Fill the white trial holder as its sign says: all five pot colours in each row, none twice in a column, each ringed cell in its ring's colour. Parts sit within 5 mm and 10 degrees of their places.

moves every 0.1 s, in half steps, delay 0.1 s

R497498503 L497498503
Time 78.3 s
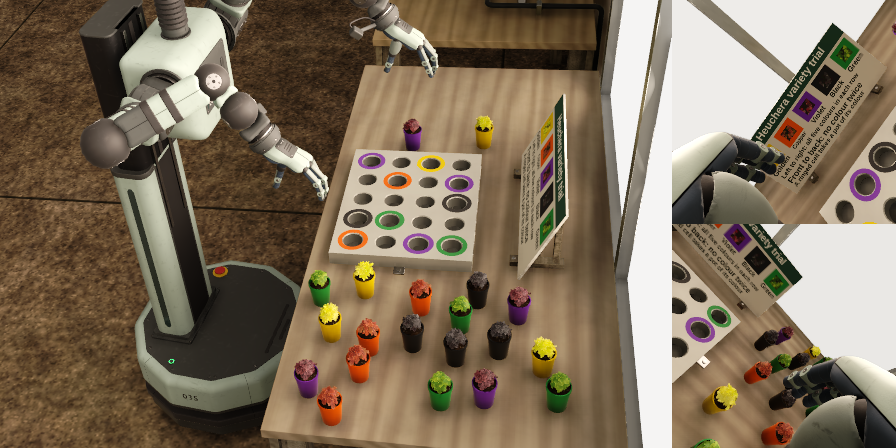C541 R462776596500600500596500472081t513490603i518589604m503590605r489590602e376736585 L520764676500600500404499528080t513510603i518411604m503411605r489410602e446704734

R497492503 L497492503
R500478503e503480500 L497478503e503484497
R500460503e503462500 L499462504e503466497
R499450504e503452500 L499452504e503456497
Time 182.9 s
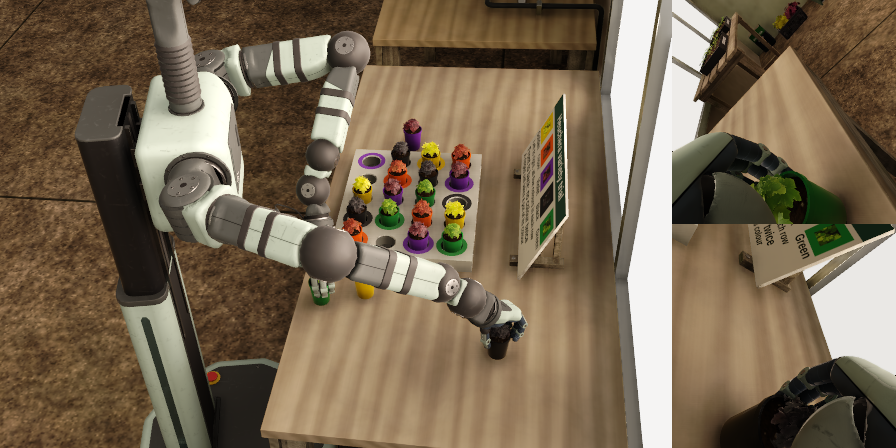C541 R554831543500600500581500558039t513512604i518564605m503565605r489560602e477742510 L465831584500600500491500600039t513488604i518436605m504436605r489440602e487738660

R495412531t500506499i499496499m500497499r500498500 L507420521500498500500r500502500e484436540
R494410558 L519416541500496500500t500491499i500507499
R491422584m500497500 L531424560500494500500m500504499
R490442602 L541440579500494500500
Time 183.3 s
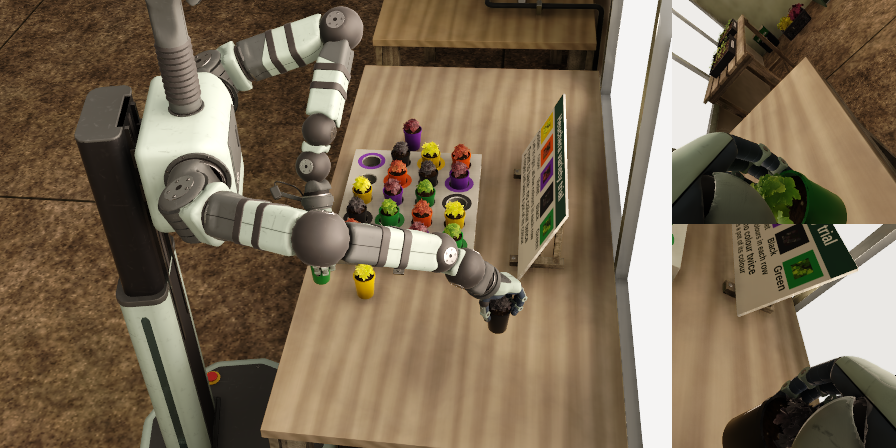C541 R553814551500600500581500558039t513513604i517563605m503564605r489558602e476731513 L468816590500600500489500599038t513487604i518437606m503436606r489442602e482724672

R489460612e521476545 L547456590500492500500
R489476615e528490552 L548472594500492500500
R488486616 L545482597500492500500
R488492616 L541490598500492500500
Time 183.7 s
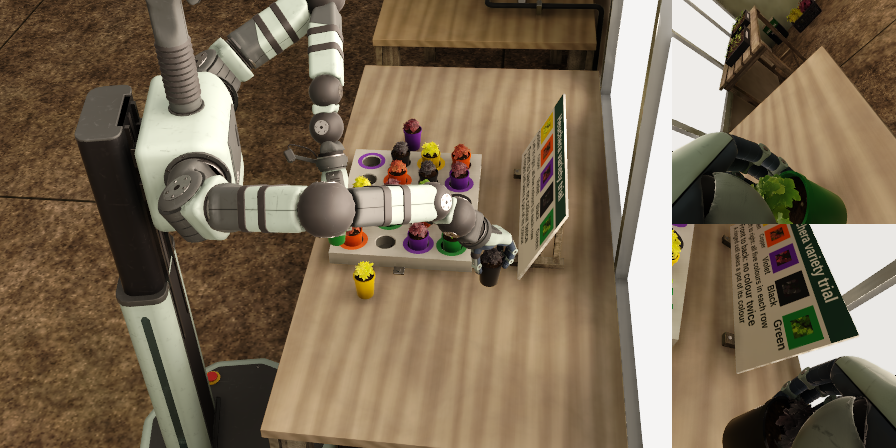C541 R551807574500600500582500558038t513513604i517563605m503564605r489558602e480727523 L478807608500600500483500599038t513487605i518437605m503437605r489442602e472721694

R486496618 L538494601500492500500
R488496619 L533498604500492500500e438522587
R488498616 L529500606501492499500e433526580
R488498616501500499500 L526500606501492499500e430526572
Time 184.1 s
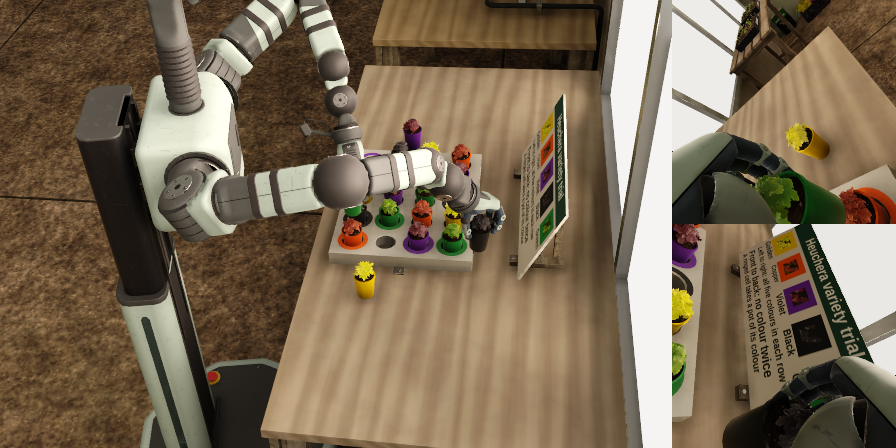C541 R548806598500600500581501558038t513513604i517563605m503564605r489558602e486726539 L486807629500600499478501597037t513487605i518437605m503437605r489442602e459725713

R486498615 L521500604501492501500e429526565
R486500615 L517500606501490501500i500504500
R488502613 L512502606501490501500
R488504613 L509506606501492499500
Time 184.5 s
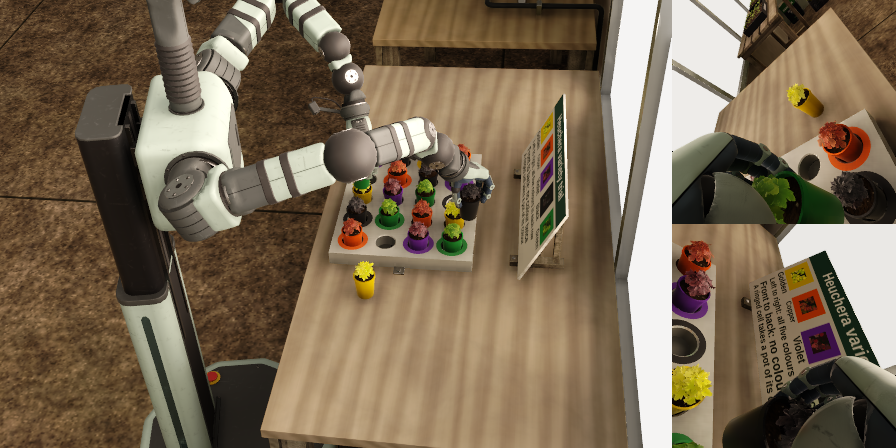C541 R546807623500600500582500558038t513513604i517563605m503564605r489558602e488728559 L491807652500600499471501596037t513487605i518438605m503436605r489442602e442731726

R488508611 L507512602501492499500
R489516598 L504518588
R490524579 L503522569501494501500
R495526551t499506499i501497500 L501524542
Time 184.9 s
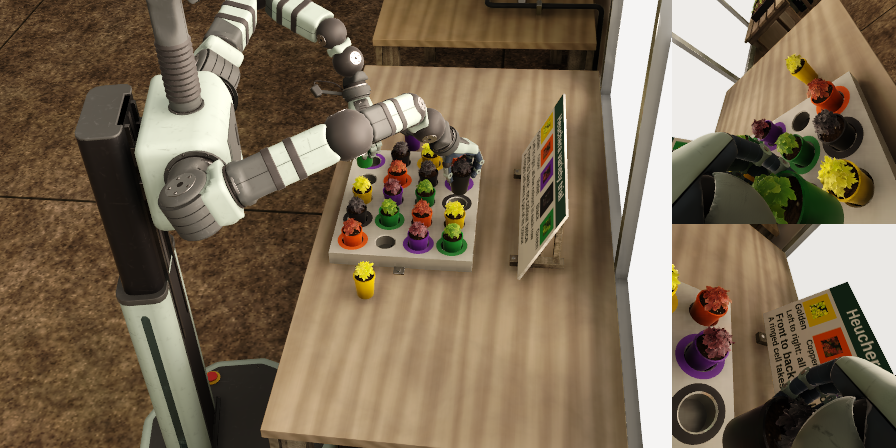C541 R543810645500600500582500558038t513513604i517563605m503564605r489558602e486735579 L492810672501600499467501594037t513487605i518438606m503436606r489442602e432738731

R498524525 L500522520
R497514506 L497514506
hold
R497498497
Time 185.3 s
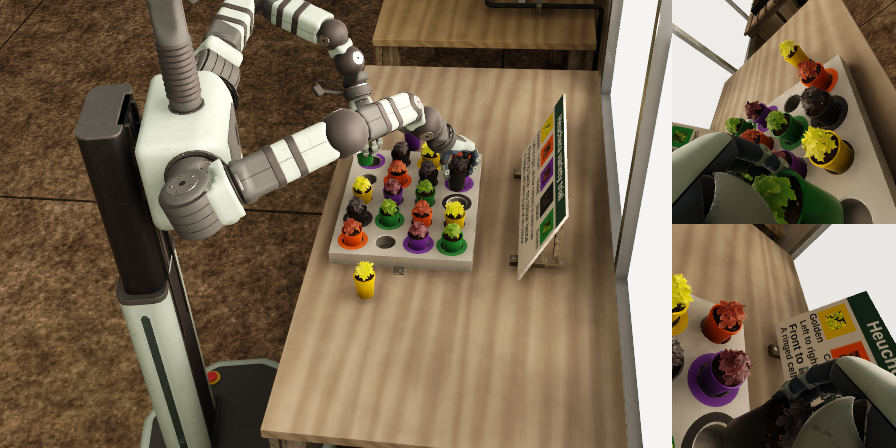C541 R543814650500600500582500558038t512513604i518563605m503564605r489558602e485738583 L492814677500600500466500594037t513487605i518438606m503436606r489442602e431739732

hold
hold
hold
L500498497
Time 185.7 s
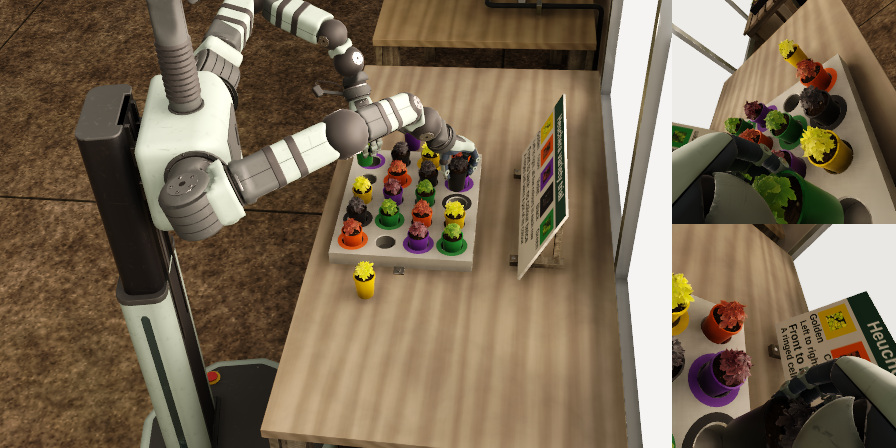C541 R543814651500600500582500558038t512513604i518563605m503564605r489558602e485739583 L492814677500600500466500594037t513487605i518438606m503436606r489442602e431739732

R497498494
R497498492
hold
hold
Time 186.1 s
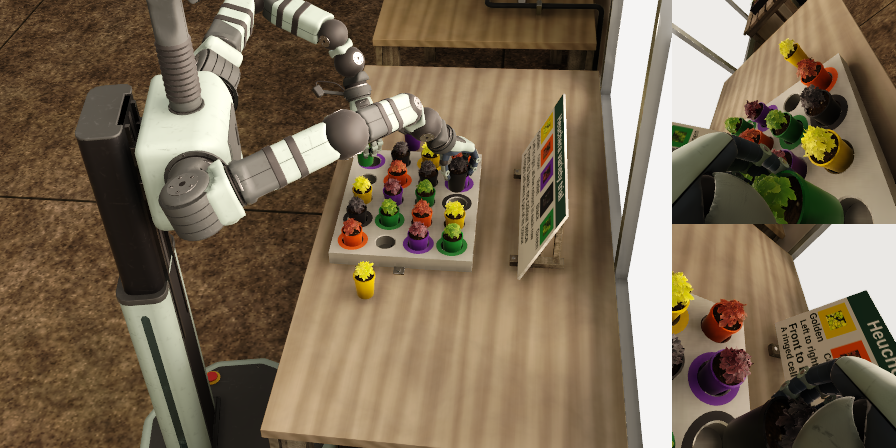C541 R543814650500600500582500558038t512513604i518563605m503564605r489558602e485738582 L493814677500600500466500594037t513487605i518438606m503436606r489442602e431739731

hold
R497520500499500496500 L497520497
R497542503496500493500 L500542494
R497556503496500493500e499548518 L500558494
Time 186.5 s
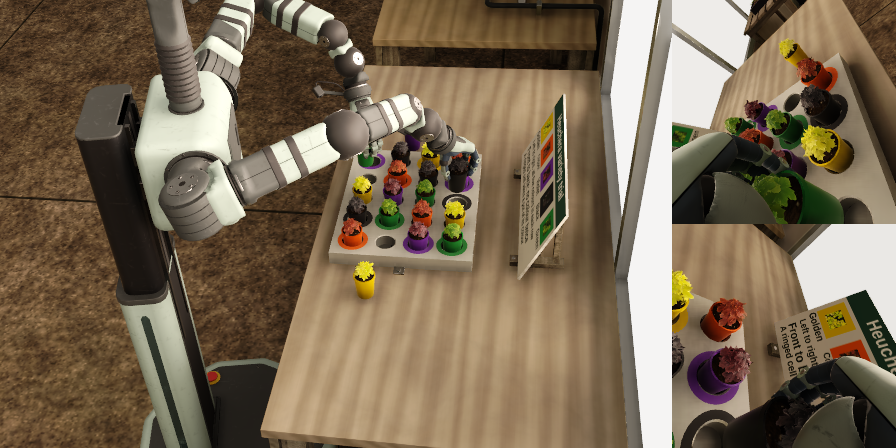C541 R543817650502600499582499558038t512513604i518563605m503564605r489558602e485741584 L492817676500600500466500594037t513487605i518438606m503436606r489442602e433740731

R497558500497500494500 L500562497
R497554497t501506500i499497500m500496499 L497556497e525516494
R497544497 L497546497
R497530497 L497530497
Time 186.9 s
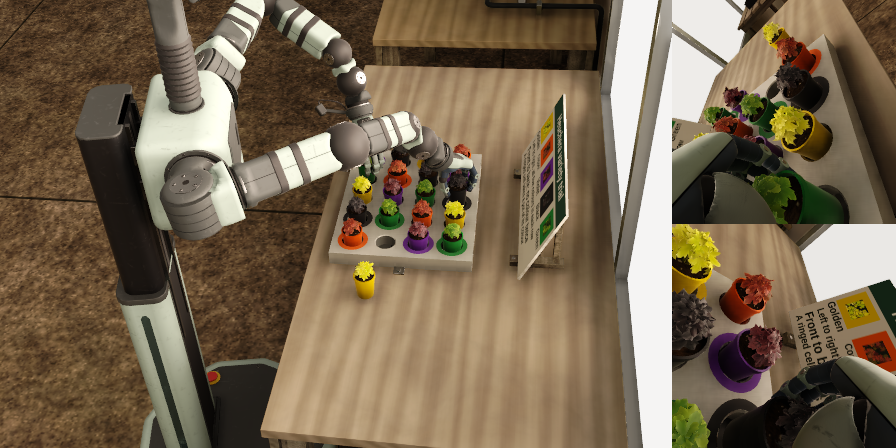C541 R543829651504600497581498558039t512513604i518563605m503564605r489558602e485750586 L493829676500600500466500594037t513487605i518437606m503436606r489442602e438742730

R497518497 L499518499
R497508497 L499508499
hold
Rt500508499
